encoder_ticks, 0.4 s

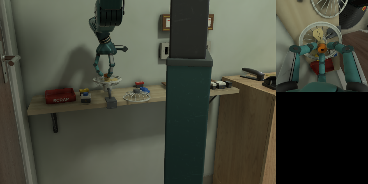R joints 60 23 66 -26 -68 -131, 278 -407 115, 0 13 -99, 24 96 12, 33, tips 0 -25 152, 22 13 152, -21 12 152. Torso joints 837. Base. Camera -126 700 365, 21 -94 -28, -98 -21 -1
2727,2310,2803,1755,1277,557,33,0,-25,152,22,13,152,-21,12,152,837,0,0,2048

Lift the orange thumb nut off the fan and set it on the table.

2721,2327,2774,1716,1232,676,36,0,-26,152,23,14,152,-22,13,152,837,0,0,2048
